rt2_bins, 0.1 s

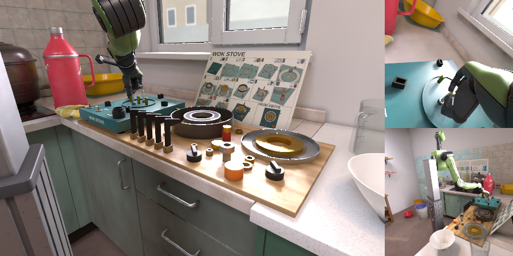R 495 -377 900, 6 -2 -100, 87 -50 7, 5, tips 19 33 105, 18 61 108, 7 45 63, -10 43 56. Base. Camera -436 -203 1097, 85 -40 -35, -44 -90 -2

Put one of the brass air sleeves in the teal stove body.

0 128 128 133 128 128 127 238 128 128 128 128 128 128 128 128 129 128 127 130 128 128 128
